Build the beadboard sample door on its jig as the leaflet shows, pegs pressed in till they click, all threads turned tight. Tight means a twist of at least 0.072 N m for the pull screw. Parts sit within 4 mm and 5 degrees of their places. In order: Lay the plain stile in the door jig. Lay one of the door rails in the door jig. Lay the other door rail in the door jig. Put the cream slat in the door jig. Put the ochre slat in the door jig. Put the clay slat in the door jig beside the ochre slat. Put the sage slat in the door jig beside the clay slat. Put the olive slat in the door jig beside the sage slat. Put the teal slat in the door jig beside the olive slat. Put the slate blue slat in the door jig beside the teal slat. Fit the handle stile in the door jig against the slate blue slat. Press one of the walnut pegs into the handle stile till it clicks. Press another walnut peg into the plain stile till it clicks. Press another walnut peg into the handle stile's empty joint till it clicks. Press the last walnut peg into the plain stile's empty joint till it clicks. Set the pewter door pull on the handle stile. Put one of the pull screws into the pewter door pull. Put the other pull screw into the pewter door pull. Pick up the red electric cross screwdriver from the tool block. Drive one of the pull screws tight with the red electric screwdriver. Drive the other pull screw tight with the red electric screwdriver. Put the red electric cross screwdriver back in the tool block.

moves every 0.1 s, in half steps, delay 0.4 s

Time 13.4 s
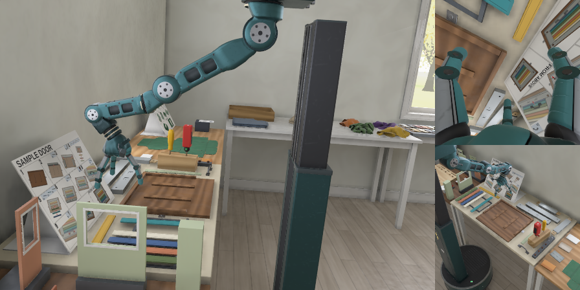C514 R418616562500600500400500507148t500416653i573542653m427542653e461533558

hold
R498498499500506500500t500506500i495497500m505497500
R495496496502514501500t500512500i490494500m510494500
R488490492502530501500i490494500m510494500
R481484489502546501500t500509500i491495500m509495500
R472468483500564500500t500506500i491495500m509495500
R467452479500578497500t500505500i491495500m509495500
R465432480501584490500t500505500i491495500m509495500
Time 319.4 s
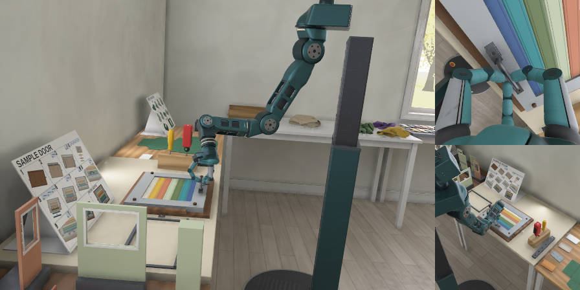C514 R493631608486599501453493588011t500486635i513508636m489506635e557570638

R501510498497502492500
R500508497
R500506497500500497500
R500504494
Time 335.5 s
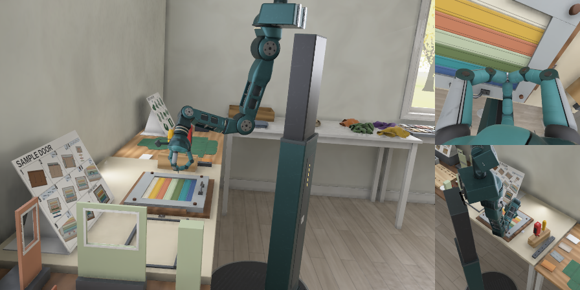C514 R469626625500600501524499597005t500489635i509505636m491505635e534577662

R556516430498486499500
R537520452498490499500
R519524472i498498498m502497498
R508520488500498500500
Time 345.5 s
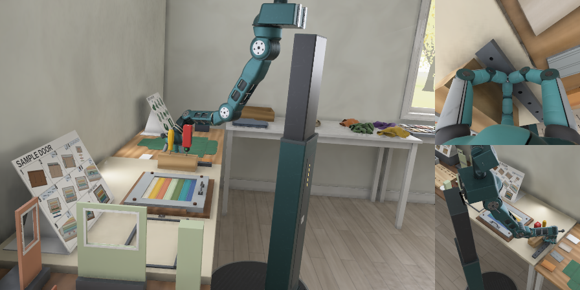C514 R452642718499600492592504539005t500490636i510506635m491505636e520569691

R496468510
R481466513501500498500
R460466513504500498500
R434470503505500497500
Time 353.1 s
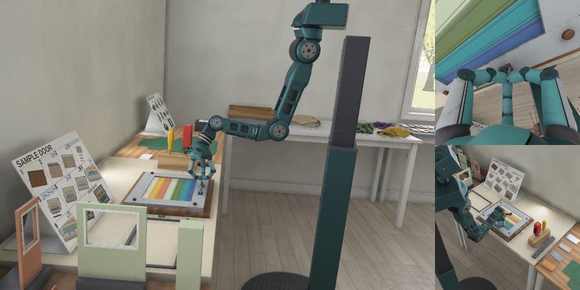C514 R493632619513599488588495547004t500490636i509505635m491505636e567576639

R499502502474498472500i499498499m501498499
R497502503477500475500i499498499m501498499
R497502500482500481500i499498499m501498499
R500502500488500487500i499498499m501498499
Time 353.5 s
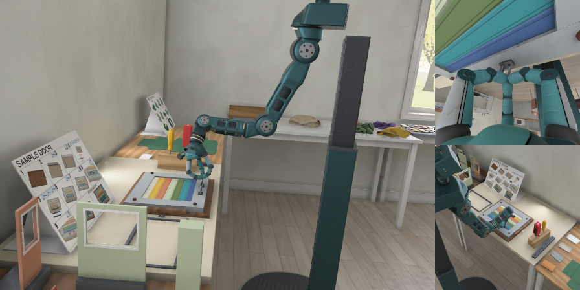C514 R494631618534588468586486550004t500490636i509505635m491505636e555572643

Ri499498499m501498499
R500500500498500499500i499498499m501498499
Ri499498499m501498499
Ri499498499m501498499
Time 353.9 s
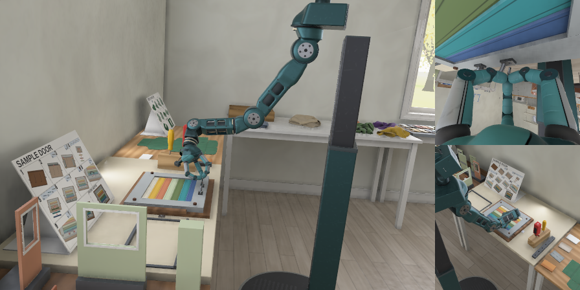C514 R493630618549574454582480553004t500490636i509505635m491505636e543566647

Ri499498499m501498499
R502502501i499498499m501498499
R502504501497500500500i499498499m501498499
R502508501496500502500i499498499m501498499
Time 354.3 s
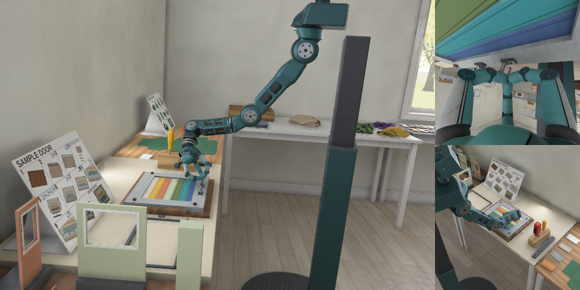C514 R494630618551572452581479554004t500490636i509505635m491505636e541564647

R500508500496500502500i499498499m501498499
R500506500i499498499m501498499
R500506500i499498499m501498499
Ri499498499m501498499
R500502500i499498499m501498499
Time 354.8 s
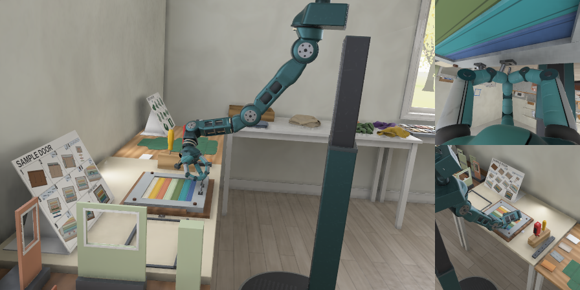C514 R494631618550571451581480554004t500490636i509505635m491505636e540564648

Ri499498499m501498499
Ri499498499m501498499
Ri500498499m501498499
Rt500501499i500498499m501498499
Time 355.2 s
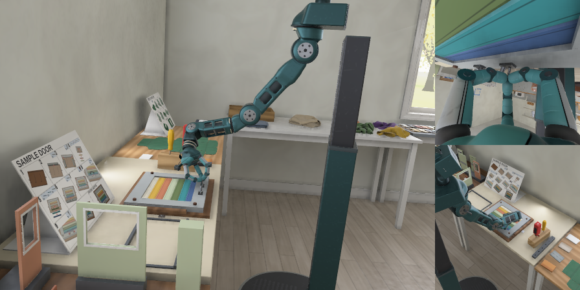C514 R494633618550571450582481555004t500490636i509505635m491505636e540563648

Ri500498499m501498499
Ri499498500m501498499
R498502499i499498500m501498499
Ri499498499m501498499
R498502499i499498499m501498499
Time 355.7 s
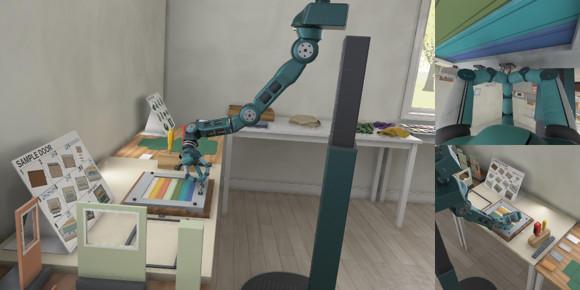C514 R494633618550571450582481555004t500490636i509505635m491505636e540563648

R500504500i500498499m501498499
R500506500i500498499m501498499
R500506500i500498499m501498499
R500504500i500498499m501498499
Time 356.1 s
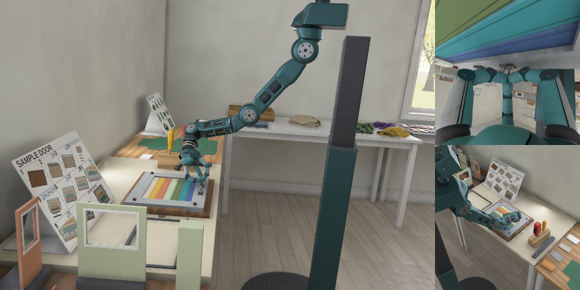C514 R494633618550571450581481555004t500490636i509505635m491505636e539563648

Ri499498499m501498498
R500502500i499498499m501498498
Ri499498499m501498499
Ri499498499m501498499
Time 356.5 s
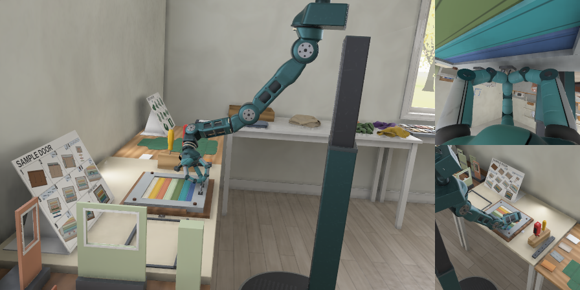C514 R494634618550571450582481555004t500490636i509505635m491505636e539562648

Ri500498499m501498499
Ri500499500m500499500
Rt500499500
Ri501501500m499501500
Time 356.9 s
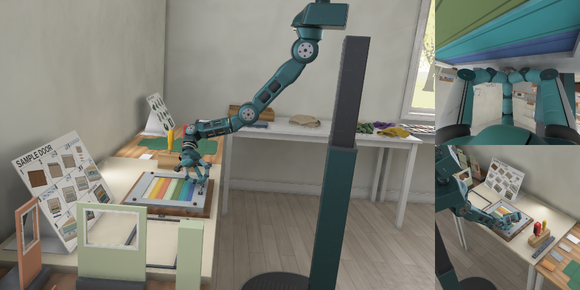C514 R494634618550571450581481555004t500490636i509505635m491505636e538562648

Rt500498500i502501500m498501500
Rt500497500i503502500m497502500
Rt500495500i504502500m496502500
Ri502501501
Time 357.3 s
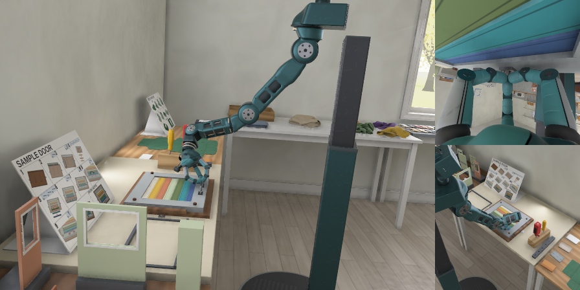C514 R493634618550571450582481555004t500490636i509505635m491505636e538562648

Ri502501501
hold
Ri502501501
R500500500
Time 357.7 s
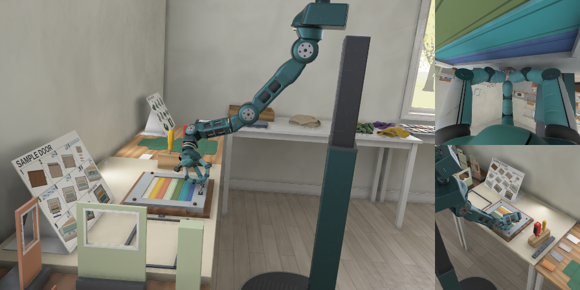C514 R493634618550571450582481555010t500487636i512507635m489506636e538562648

Ri502501502
R500498500
Ri502501502
hold
Ri501500500
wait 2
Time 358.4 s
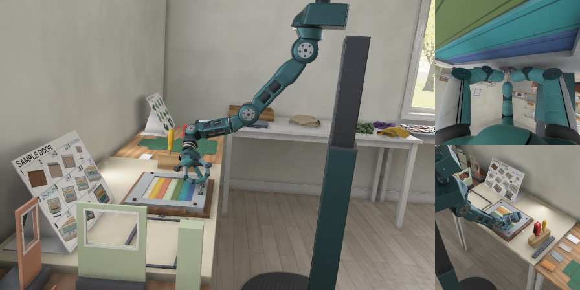C514 R493634618550571450582481555014t500484636i514508636m487508636e538562648

R500496500
R500490500
R502478501i499500500m499500500
R500466500502500501500
R500458500505500504500
R501456498509500511500
R503466497521500521500
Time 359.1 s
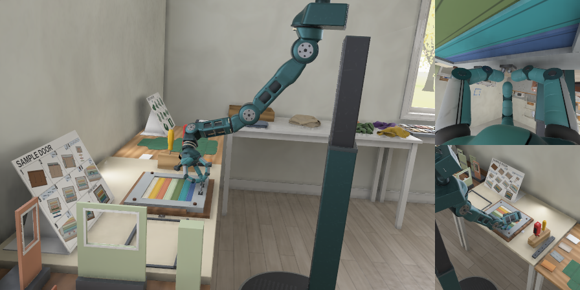C514 R494633618550571450581481555015t500484636i514508636m487508636e539563648

R504478495532500533500i501500500
R505488494538500539500
R504494495537500540500
R503496497530500532500
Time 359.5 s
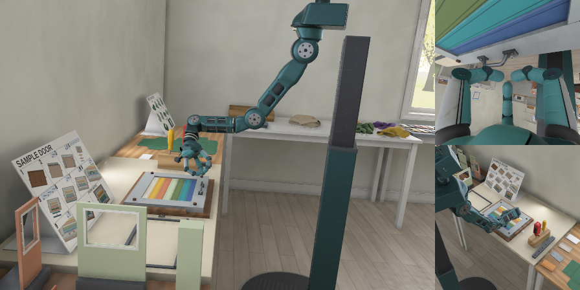C514 R493624618546576454583483554015t500484636i513508636m486508636e545567647

R501498498521500521500
R500500500509500511500
hold
hold
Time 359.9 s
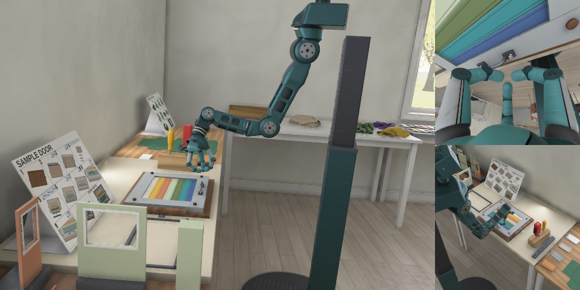C514 R494623618523595477586492550015t500484636i514508636m486508636e560574641

hold
Rt500497503i502501503m497501503
Rt500483512i514508512m485509512
Rt500462519i536521519m464521519
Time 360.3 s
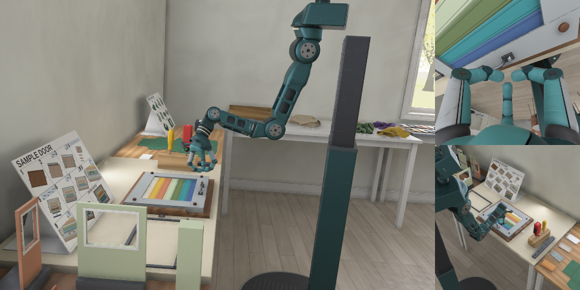C514 R494623618516597483587494549015t500484636i514508636m486508636e565576640

Rt500441514i547527514m453527514
Rt500450505i543525505m458525505
Rt500467498i529517498m471517498
Rt500487497
hold
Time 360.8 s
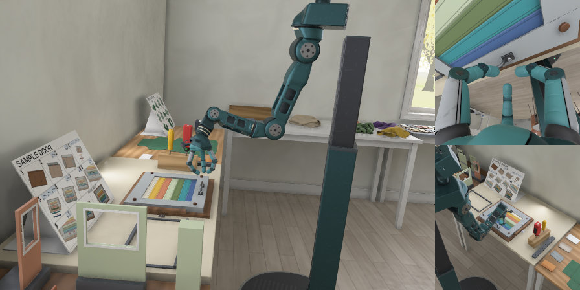C514 R494623618516597483587494549046t500468648i527516648m473516648e565576640

Ri502501499m498501499
R498494506502498501500t500511500i496498500m504498500
R494486516505496504500t500515500i491495500m509495500
R488472532508494507500t500512500i491495500m510494500
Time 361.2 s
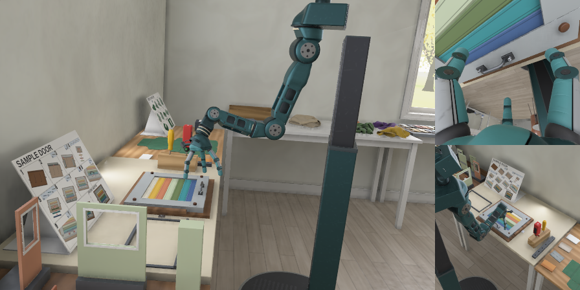C514 R494623618516597483587494549148t500417653i571541653m429541653e565576640

R482458551509492511500t500507499i492495499m509495499
R474442573509488514500t500504499i492495499m509495499
R470430588512484513500t500504500i491495500m509495500
R465422597512484513500t500505500i490494500m510494500
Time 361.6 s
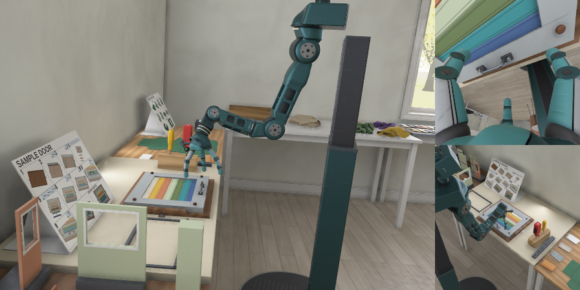C514 R493622619515598485586495550139t500425653i568540653m431540653e565575640

R465420597511484509500t500506500i490494500m511494500
R464422599508482507500t500507500i490494500m510494500
R466424600506482505500t500507500i496498500m504498500
R466428603507482504500t500508500i496498500m503498500
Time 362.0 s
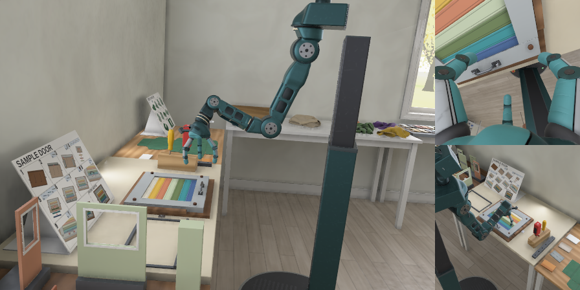C514 R488610633507599493582498557116t500433652i557533653m443533652e561574643

R466434609506484502500t500508500i497498500m502499500
R466446614504484501500t500500501i494496499m507496499
R470462620502484501500t500511499i480488496m520489496
R472480614500486500500t500501500i499499500m501499500
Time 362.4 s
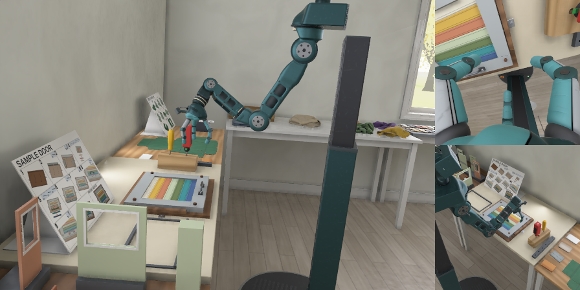C514 R481594654501600499574500567094t500441652i547527653m454526653e549569652

R479494603500490500500t500502500i504503501m495503501
R484502582500494500500
R489506555498496499500
R495506530
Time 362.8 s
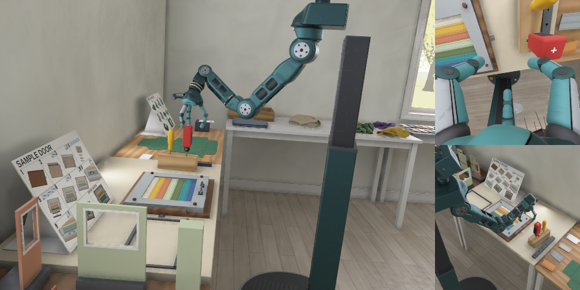C514 R474583678500600502566499575079t500447653i540523652m461522652e538558666

hold
R499500502502500501500
hold
hold
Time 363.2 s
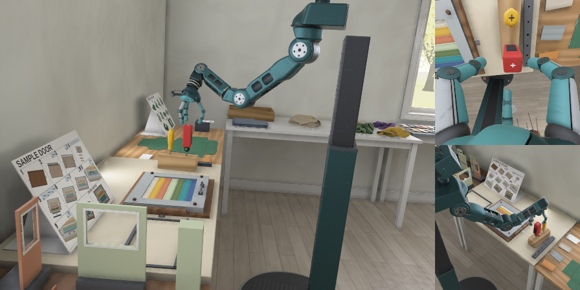C514 R471583695501600500562499579084t500449653i543525653m457525653e534549676

R500506500500498500500t500505500i496497500m504497500
R499516502
R499534502t500505500
R500552503499498502500t500503499i496498499m504498499
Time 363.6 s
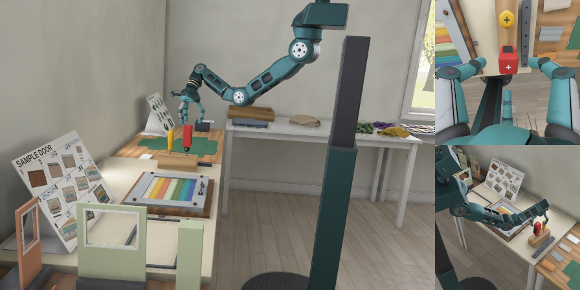C514 R471583697500600501561499579085t500449653i543525653m457525653e533548677

R502566501t500510498i488493498m512493498
R500572500t500503499i496498499m503498499
R500570500t500499501i502501501m498501501
R500564500t500496501
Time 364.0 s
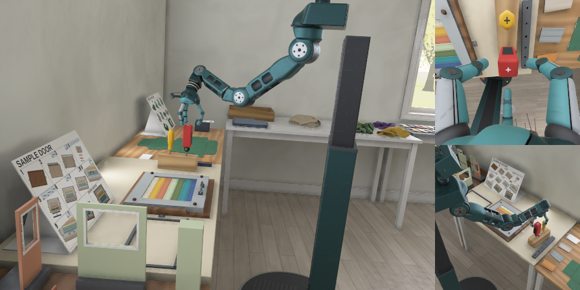C514 R471586697500600501561499580076t500453653i540523653m460523653e534549677

R500554500i504502501
R500542500
R500528500
R500518500
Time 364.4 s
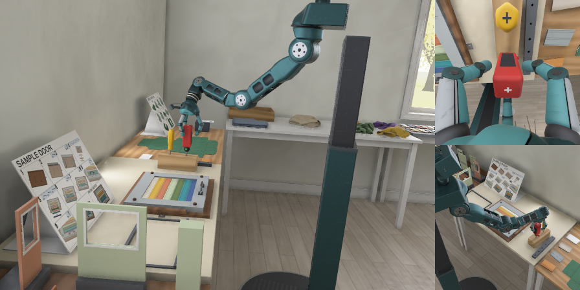C514 R471601697500600500560500580064t500458652i534520652m465520652e536551676

hold
hold
hold
Rt500505500i495497500m505497500
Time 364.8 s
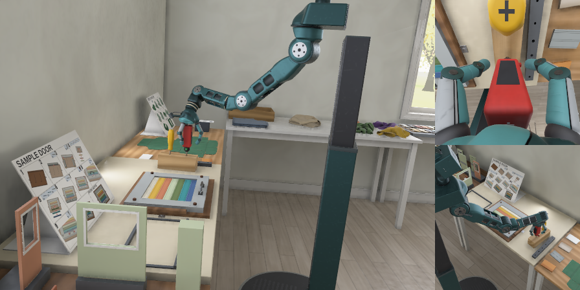C514 R471610697500600500560500580072t500456653i538522653m462522653e537552675

hold
Rt500505500
Rt500505500i495497500m505497500
Rt500505500i495497500m505497500
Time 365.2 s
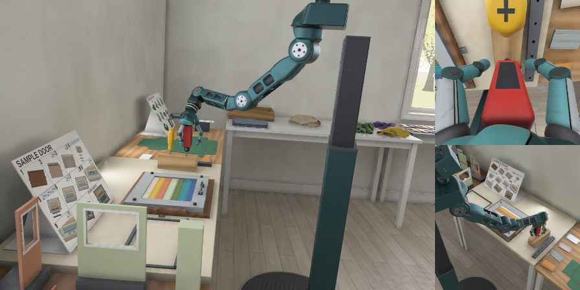C514 R471611697500600500560500580072t500456653i538522653m462522653e537552675

Rt500505500i495497500m505497500
Rt500505500i495497500m505497500
Rt500505500i495497500m505497500
Rt500505500i495497500m505497500
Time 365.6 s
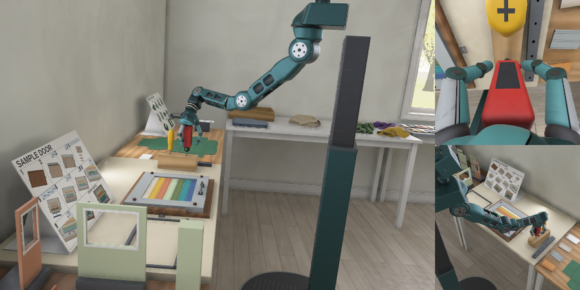C514 R471611697500600500560500580058t500462653i532519653m468519653e537552675

Rt500499500i499500500m505497500
Rm505497500
Rm505497500
Rm505497500
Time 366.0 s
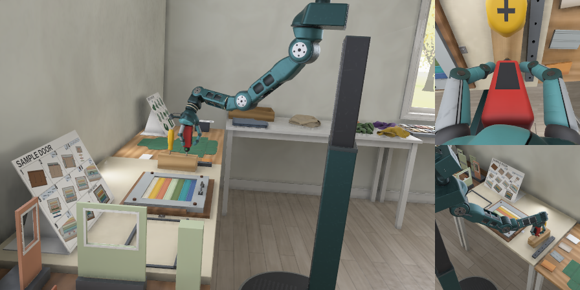C514 R471611697500600500560500580047t500468653i528516653m473515653e537552675

Rm505497499
Rt500513496i484491493m514492493
Rt500524491i470483484m526485483
Rt500532484i461478474m535480472
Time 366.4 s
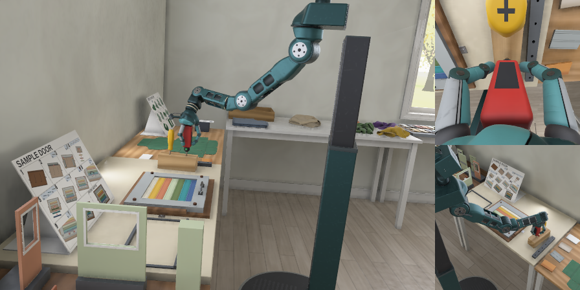C514 R471611697500600500560500580044t500466653i528516653m479512653e537552675

Rt500531485m534480474
R500498500m533481475
Ri463479476
hold
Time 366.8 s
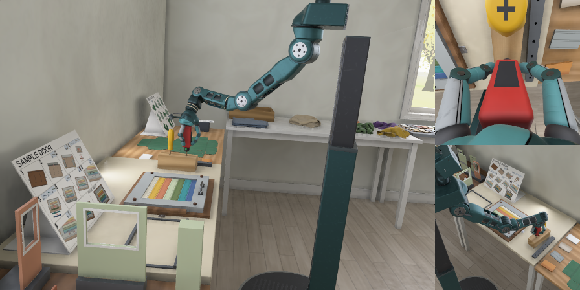C514 R471611697500600500560500580038t500469652i525515652m482510651e537552675

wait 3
R500496500
hold
hold
R500492500
R500486500
R498474499
R498462499
R500446500i463479475m532482476
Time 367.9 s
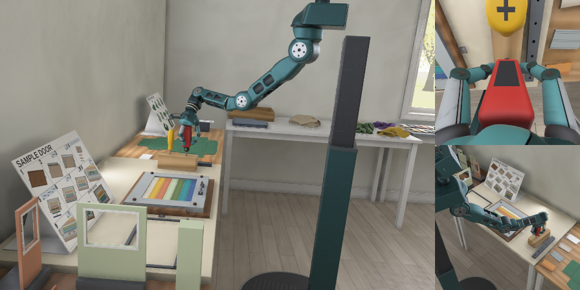C514 R471611697500600500560500580036t500469652i525515652m483510651e537552675

R501436498
R504432490501498498500
R505434476501496498500
R509446450500492500500
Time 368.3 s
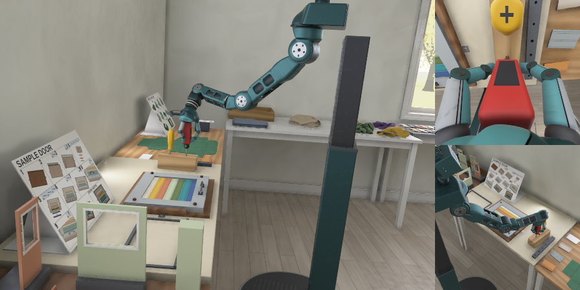C514 R470606697500600500560500580036t500469652i525515652m483510651e537552675

R515460425498488499500
R517476398498484499500
R521486382500482500500
R523494374500480500500
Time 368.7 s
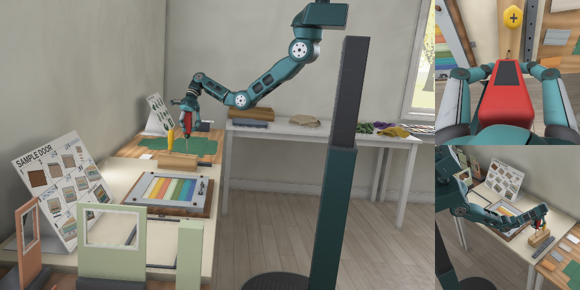C514 R471592694500600501558499581036t500469652i525515652m483510651e536552675

R524496372497480500500
R524500372497480500500
R526504374500480500500
R530506375500480500500
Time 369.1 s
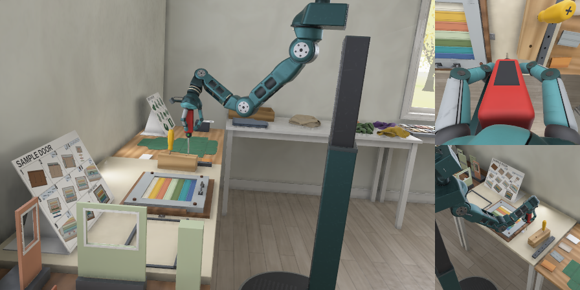C514 R474588673499600501548500588036t500469652i525515652m483510651e537557665

R533506375498478499500
R534508376498478499500
R534510379500476500500
R536514380499476502500
